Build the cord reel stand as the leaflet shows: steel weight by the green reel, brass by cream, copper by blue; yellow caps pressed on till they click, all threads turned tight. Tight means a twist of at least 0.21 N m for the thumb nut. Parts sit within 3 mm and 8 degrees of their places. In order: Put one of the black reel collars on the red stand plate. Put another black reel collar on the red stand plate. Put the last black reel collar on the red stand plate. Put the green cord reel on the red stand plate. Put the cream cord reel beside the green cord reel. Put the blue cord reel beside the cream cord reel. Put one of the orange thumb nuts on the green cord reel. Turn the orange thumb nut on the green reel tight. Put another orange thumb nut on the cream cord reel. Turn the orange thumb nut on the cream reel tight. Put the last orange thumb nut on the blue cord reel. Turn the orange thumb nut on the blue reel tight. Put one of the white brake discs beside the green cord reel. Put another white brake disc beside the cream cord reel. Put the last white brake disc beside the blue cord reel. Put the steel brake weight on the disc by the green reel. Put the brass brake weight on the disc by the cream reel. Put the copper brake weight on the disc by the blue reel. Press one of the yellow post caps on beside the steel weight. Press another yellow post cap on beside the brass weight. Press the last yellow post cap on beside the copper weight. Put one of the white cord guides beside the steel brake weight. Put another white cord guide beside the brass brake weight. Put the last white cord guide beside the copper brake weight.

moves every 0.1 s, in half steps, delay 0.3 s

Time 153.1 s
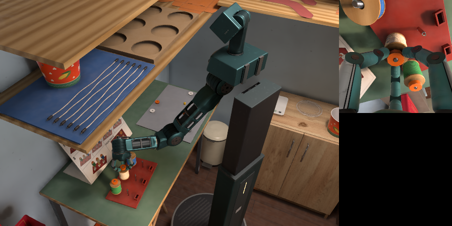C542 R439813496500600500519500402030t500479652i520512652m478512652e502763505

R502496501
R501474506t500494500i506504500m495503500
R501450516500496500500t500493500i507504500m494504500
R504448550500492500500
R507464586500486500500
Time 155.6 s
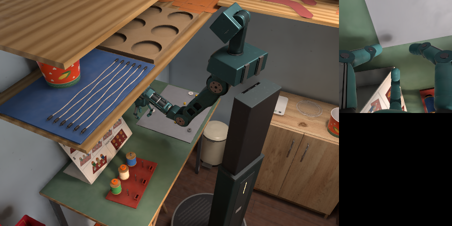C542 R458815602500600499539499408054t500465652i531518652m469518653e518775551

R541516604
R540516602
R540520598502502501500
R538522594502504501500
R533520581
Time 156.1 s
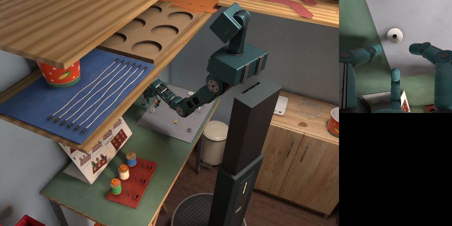C542 R468819630500600499537499407054t500465652i531518652m469518653e520771565

R526518566503502500500
R517518542
R509514521
R504508508
hold
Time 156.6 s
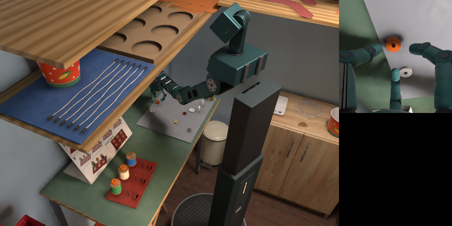C542 R477825651500600500535500406054t500465652i531518652m469518653e521761580

hold
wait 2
R497500500
R497502500
hold
hold
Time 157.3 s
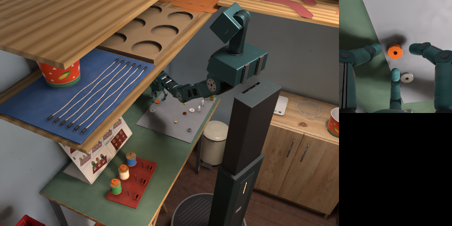C542 R478826653500600500535501406054t500465652i531518652m469518653e521759582

hold
R500512500t500505500i496498500m504497500
R500524500
R500526500t500505500i496498500m504497500
R500520500t500505500i496498500m504497500
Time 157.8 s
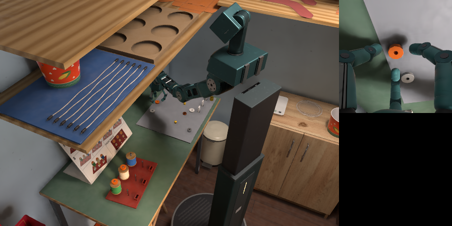C542 R478827653500600501535501406054t500465652i531518652m470518653e520759582

R501512498t500505500i496498500m504497500
Rt500505500i496498500m504497500
Rt500505500i496498500m504497500
Rt500505500i496498500m504497500
R500500500t500505500i496498500m504497500
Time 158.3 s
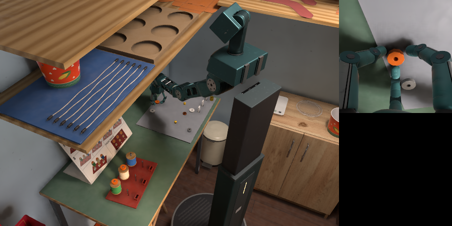C542 R478832653500600500535500406040t500473652i525515652m476514653e520757583

Rt500505500i496498500m505497500
Rt500500499i496498500m501500500
Rt500505497i493496497m508496496
Rt500512494i486492492m515491491
Rt500517492i480489488m521488487
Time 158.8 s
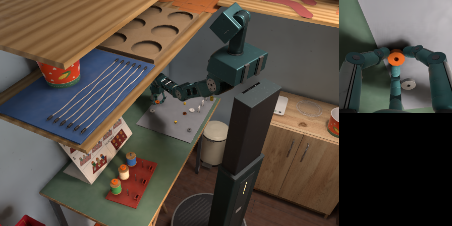C542 R478832653500600501535501406028t500479653i521512653m481511653e520758583

Rt500516493i481489489m520488488
hold
R497492493500498500500i482490490
R494480481500496500500
R490472456500494500500
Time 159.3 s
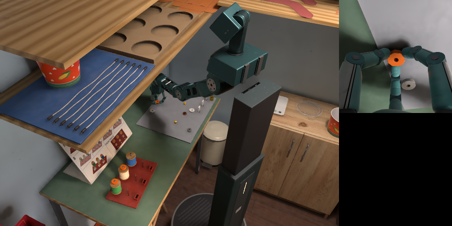C542 R478832653500600500535501406025t500481652i519511651m482511652e520758583

R484470427500490500500
R479472406498486499500
R476472396498484499500
R474474395498482499500
R474478395498482499500
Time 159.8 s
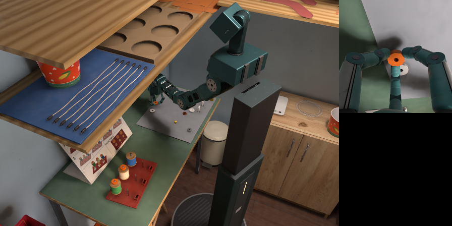C542 R475826641499600501540501408025t500481652i519511651m482511652e522766574

R474478395497480500500
R476478394497480500500
R476478394498478499500
R476478394498478499500
R474478395498476499500
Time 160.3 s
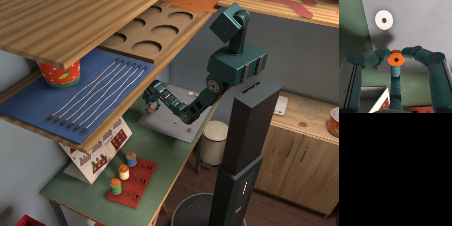C542 R468819614499600500555501417025t500481652i519511651m482511652e526777557

R474478395498474499500
R474478395498474499500
R474478395497474500500
R474478395497474500500
R474478395500472500500
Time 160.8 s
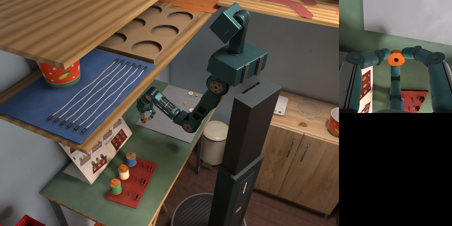C542 R462813585500600501572500431025t500481652i519511651m482511652e528781545

R476478396500472500500
R476478396497472500500
R476478396497472500500
R476478396498472499500
R476480396498474499500
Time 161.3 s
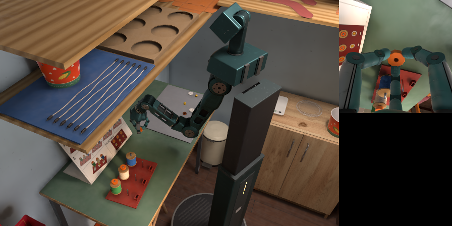C542 R455807557500600501587501451025t500481652i519511651m482511652e527782537

R475482398497474500500
R478486408499476502500
R482490423500480500500
R487496443498486499500
R493502465498492499500i482490490m520487488
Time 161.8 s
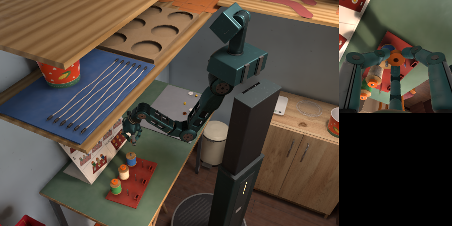C542 R449802530500600500597500474025t500481652i519511651m482511652e522780529

R497506483499496502500
R499504494499498502500
R500500500i482491490m520487488
Ri482491490m520487488
Ri482491490m520487488
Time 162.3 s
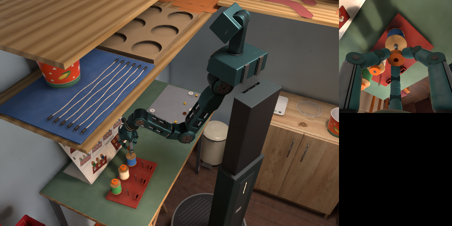C542 R446802519500600500599500483025t500481652i519511651m482511652e519778524

Ri482491490m520487488
R500502500m520487488
R501514498m520487488
R502526497m520487488
R503532500m520487488
R500530500m520487488
R500524500i482491490m520487488
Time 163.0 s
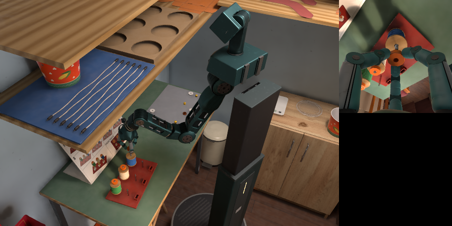C542 R446802519499600500599500484025t500481652i519511651m482511652e520779524

R500518500i482491490m520487488
Ri482491490m520487488
Ri482491490m520487488
Ri482491491m520487488
Ri482491491m520487488
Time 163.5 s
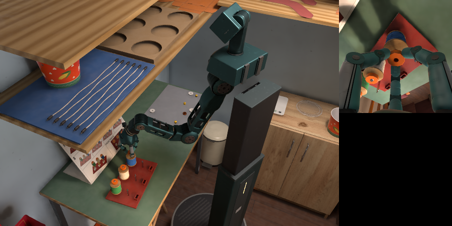C542 R446810518500600500599500484025t500481652i519511651m482511652e523780525

R500500500i482491491m520487488
R500506500i482491490m520486488
R500512500i482491490m520486488
R500512500i482491490m520486488
R500508500500504500500i482491490m520486488
R500506500500530500500i481491490m520486488
R500506500500556500500i481491490m520486488
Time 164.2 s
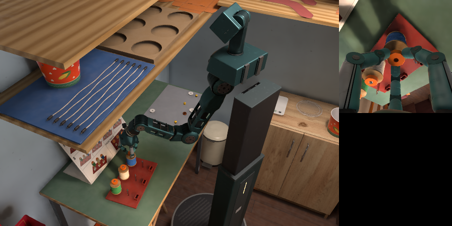C542 R446811518500600500599500484025t500481652i519511651m482511652e524780525

R500506497500568500500i482491491m520486488
R500504497501570498500i482491491m520486488
R500506497500572497500i481491491m519486489
R500506497500568500500t499514493i481491490m519486488
R500504497500544500500t499514493i481491490m519486488
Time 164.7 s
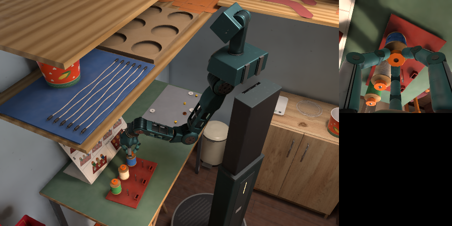C542 R446812519499600500591501458025t500481652i519511651m482511652e522780523

Rt499514493i481491490m520486488
Ri481491491m519486489
Ri481491491m519486489
Rt499511496i486493494m515489492
Rt500504499i495498498m505496498
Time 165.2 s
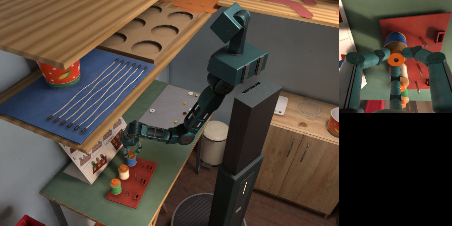C542 R446812519499600500558500419025t500481651i519511651m482510652e517777520

R500502497t500499500i501500500m499500500
R501500498
R501498498t500499500i501501500m499501500
Rt500498500i502501500m498501500
R501500498500504500500t500494500i505503500m495503500
R500500500500520500500t500490500i507504500m493504500
R500498500500534500500t500492500i505503500
R500498500500526500500t500496500
